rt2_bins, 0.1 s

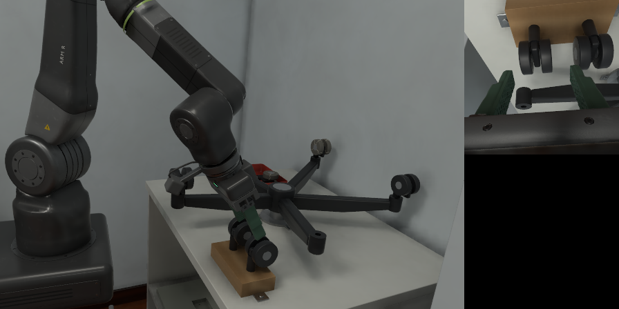R 405 -227 127, 47 4 -88, -8 100 1, 64. Base. Camera 129 -817 451, 35 89 -29, 94 -35 7

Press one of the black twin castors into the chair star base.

0 127 126 124 128 127 128 108 128 128 128
